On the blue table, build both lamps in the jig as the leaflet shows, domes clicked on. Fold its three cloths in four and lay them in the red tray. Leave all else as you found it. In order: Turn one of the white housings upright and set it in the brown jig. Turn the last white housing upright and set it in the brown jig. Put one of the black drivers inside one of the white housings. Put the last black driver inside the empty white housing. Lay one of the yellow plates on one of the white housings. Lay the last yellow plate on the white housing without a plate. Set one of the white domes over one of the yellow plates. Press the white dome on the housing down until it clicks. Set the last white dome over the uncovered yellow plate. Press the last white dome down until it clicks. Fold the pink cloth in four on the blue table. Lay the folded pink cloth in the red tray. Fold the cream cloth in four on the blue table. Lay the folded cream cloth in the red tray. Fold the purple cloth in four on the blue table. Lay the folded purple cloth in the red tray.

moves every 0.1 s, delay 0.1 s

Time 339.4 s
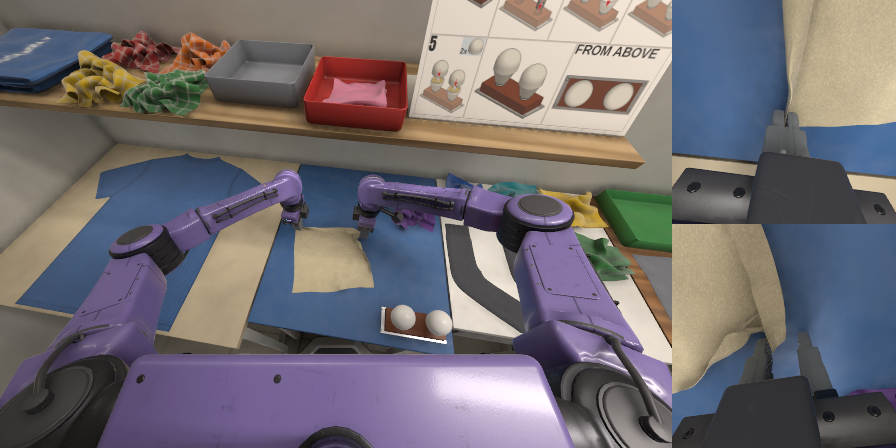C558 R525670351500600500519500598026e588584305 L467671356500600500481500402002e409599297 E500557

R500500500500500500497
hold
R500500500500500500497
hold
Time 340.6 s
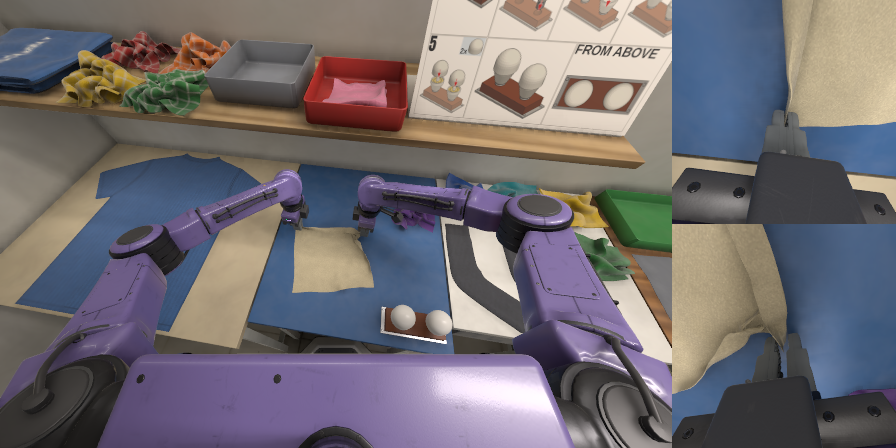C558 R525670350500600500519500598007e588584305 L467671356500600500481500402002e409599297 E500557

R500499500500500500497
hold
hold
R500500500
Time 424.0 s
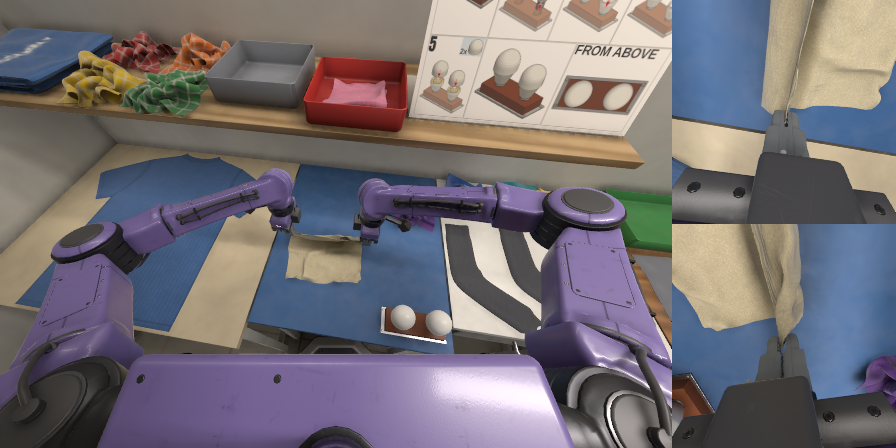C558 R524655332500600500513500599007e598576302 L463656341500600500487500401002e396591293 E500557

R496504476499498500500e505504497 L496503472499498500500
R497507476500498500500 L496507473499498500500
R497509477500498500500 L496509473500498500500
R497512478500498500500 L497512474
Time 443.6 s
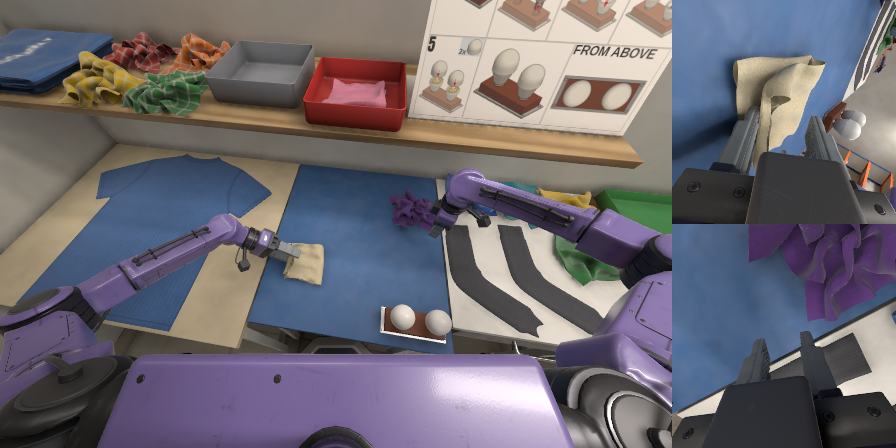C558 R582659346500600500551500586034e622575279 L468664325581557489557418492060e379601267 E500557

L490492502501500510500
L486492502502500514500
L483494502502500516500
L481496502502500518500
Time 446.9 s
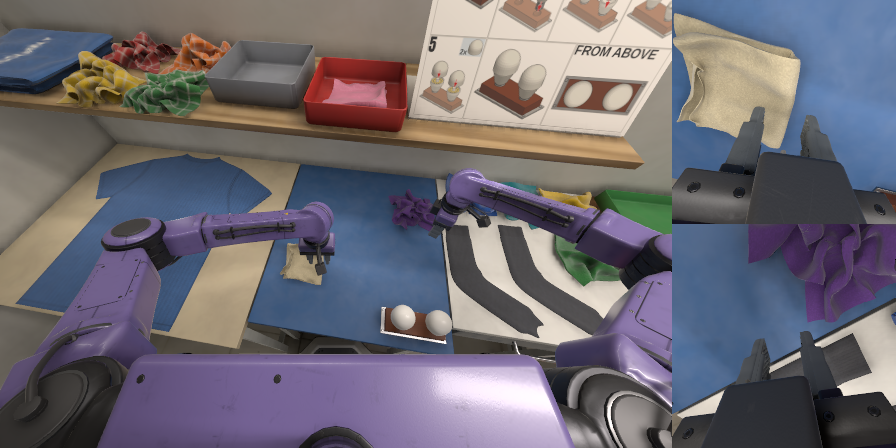C558 R582659346500600500551500586034e622575279 L487663321500600499600500498040e408595299 E500557

L497517500501502505500
L498518500
L499516500
L500514499
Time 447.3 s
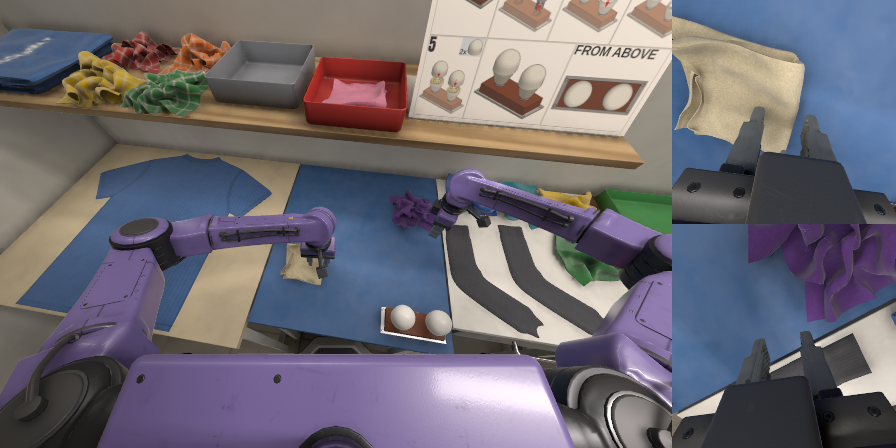C558 R582659346500600500551500586034e622575279 L486668321494600500600506496040e410596299 E500557

L500510500e501508497
L501508500
L500506500
L500505500500500500495
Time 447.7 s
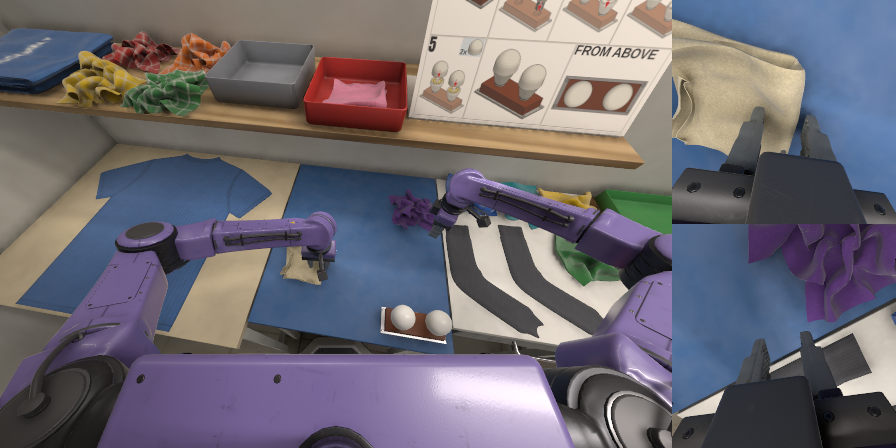C558 R582659346500600500551500586034e622575279 L487672321494600500600506496040e411599299 E500557

L498503500
L497503500500500500495
L496502500
L496502500500500500494
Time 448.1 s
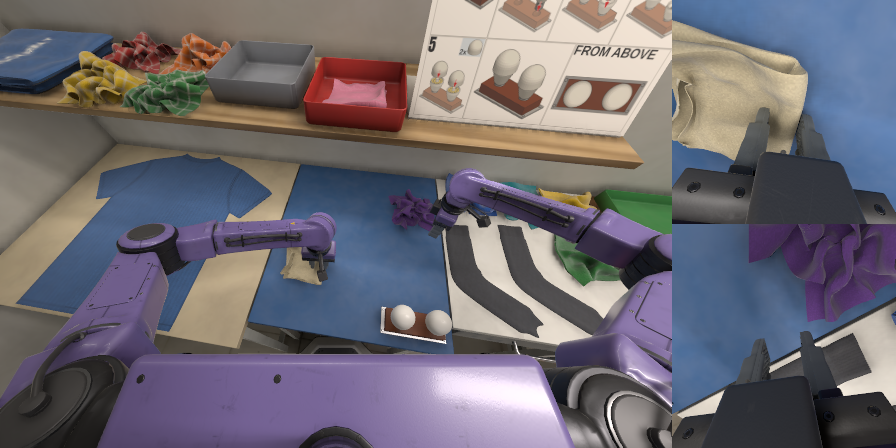C558 R582659346500600500551500586034e622575279 L486673321495600500600505496031e410599299 E500557

L495502500
L496502500
hold
L497502500
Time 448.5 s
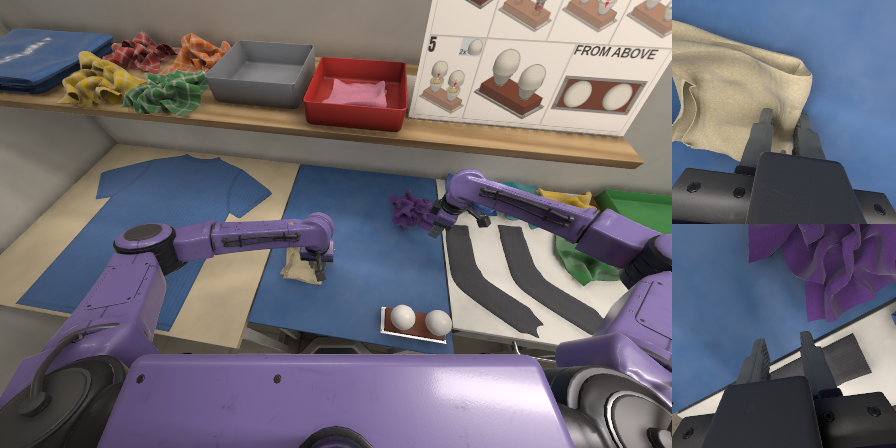C558 R582659346500600500551500586034e622575279 L485673321495600500600505496025e410599298 E500557

hold
hold
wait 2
L497502500500500500493
L496502500
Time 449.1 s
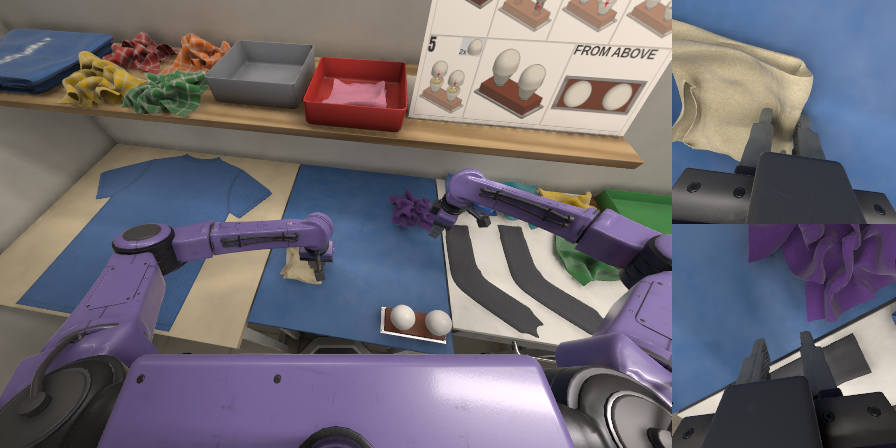C558 R582659346500600500551500586034e622575279 L485673321495600500600505496025e409599298 E500557

L494502500
L494503500500500500493
L494503500
L495503500500500501496
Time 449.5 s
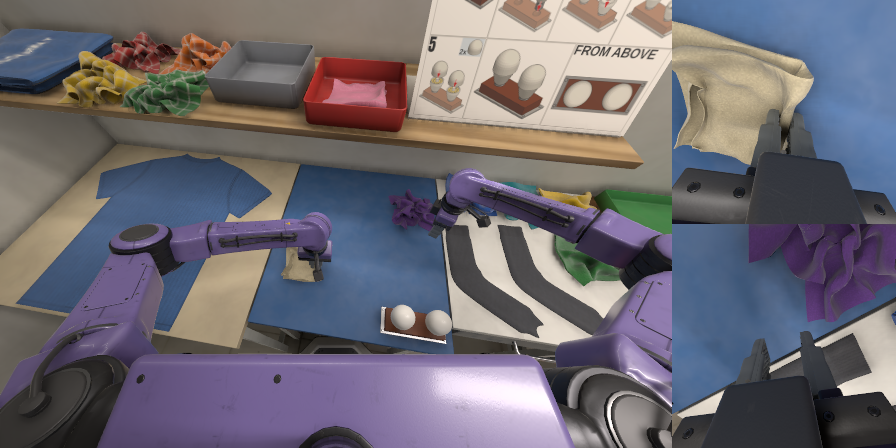C558 R582659346500600500551500586034e622575279 L484672321495600501600505496012e408599298 E500557

L495503500
L495503500500500501497
L495503500
L496503500500500500497
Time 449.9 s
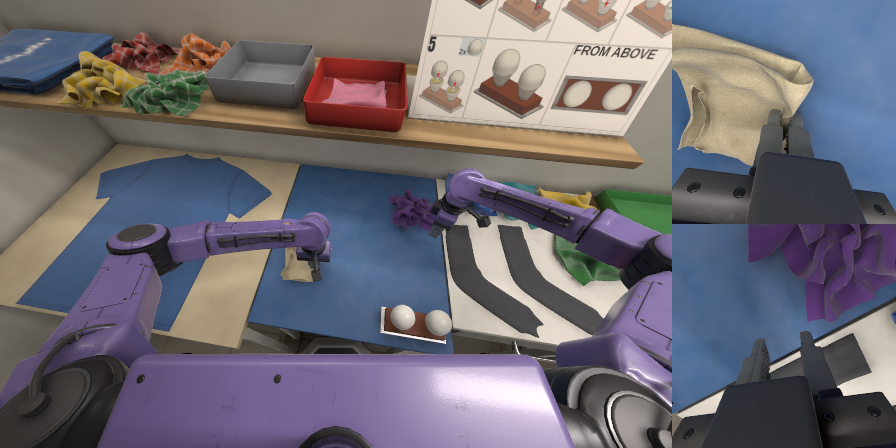C558 R582659346500600500551500586034e622575279 L483672321495600501600506496009e407598297 E500557

hold
hold
L498501500
L498499500
L498498500
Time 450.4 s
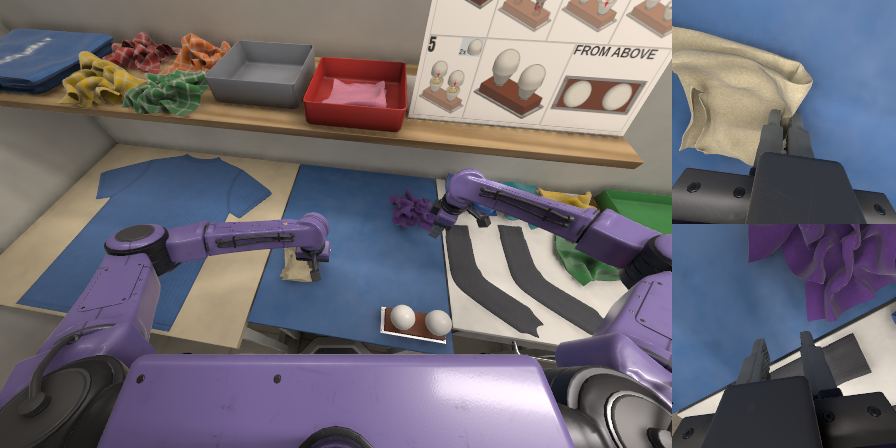C558 R582659346500600500551500586034e622575279 L482672321495600501600505496009e407598297 E500557

L498498500
L499498500
hold
hold
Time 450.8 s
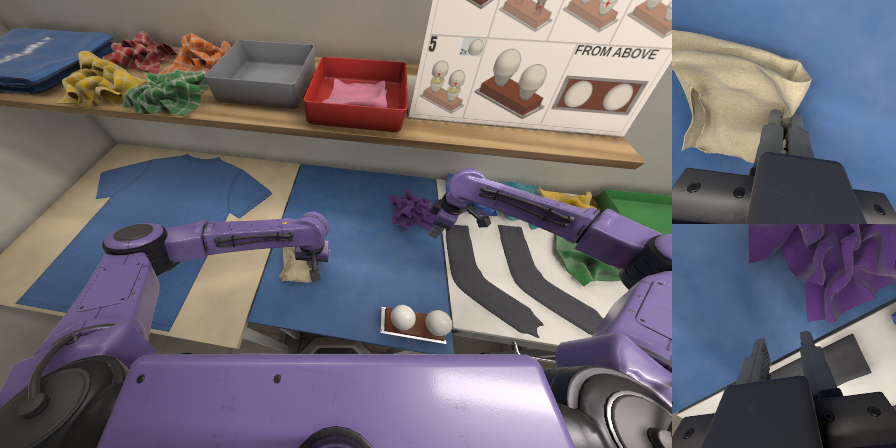C558 R582659346500600500551500586034e622575279 L482672321495600501600505496009e407598297 E500557

L500499500
hold
hold
hold
L499496500500500499500e497502498
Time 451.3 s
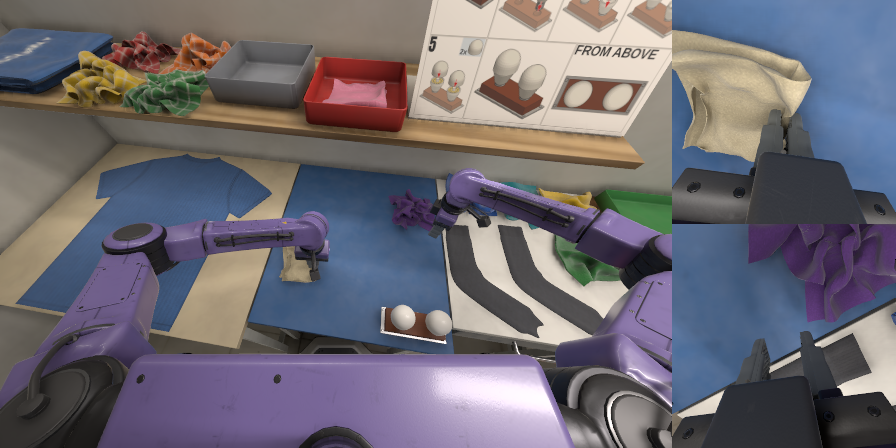C558 R582659346500600500551500586034e622575279 L482671321495600501600505496009e407597297 E500557

L497491500500500498500
L495484500500500497500
L493478500500500497500
L491472500499500497500
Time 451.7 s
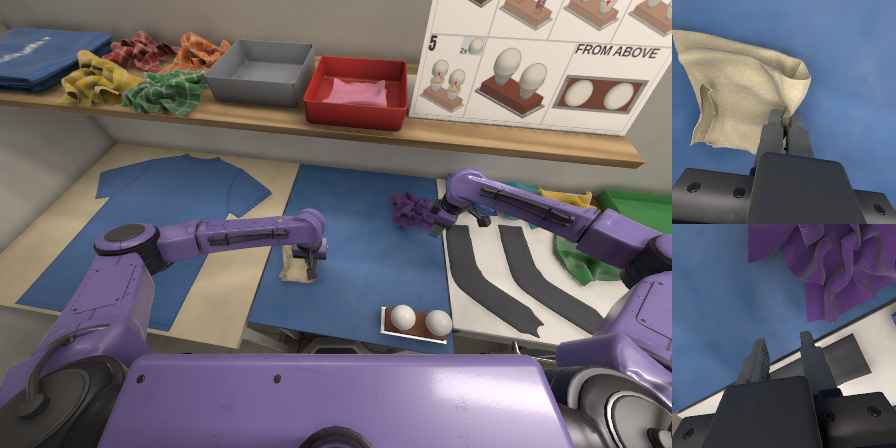C558 R582659346500600500551500586034e622575278 L481667321497600501600503496009e404596296 E500557

L489468500499500497500e483486494
L488466500
L487466500
L487466500
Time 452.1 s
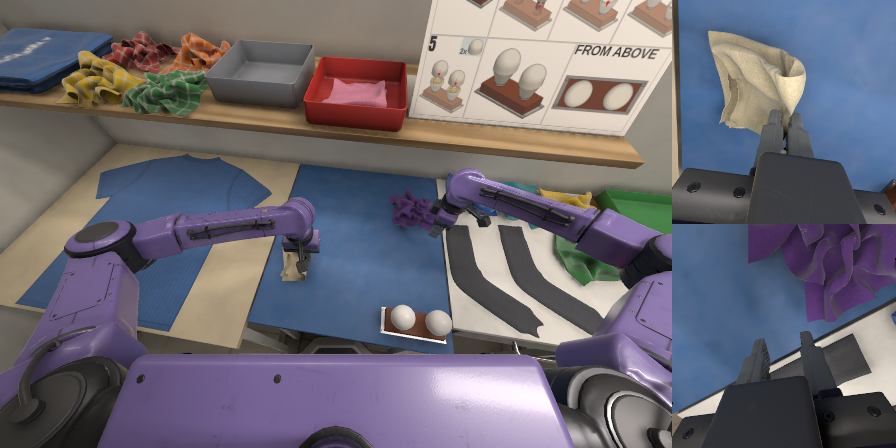C558 R582659346500600500551500586034e622575279 L477657321500600500600500496009e399592295 E500557

L489466500500500500500e487482496
L491465499e490483497
L492465499e491483497
L494467499e495484499
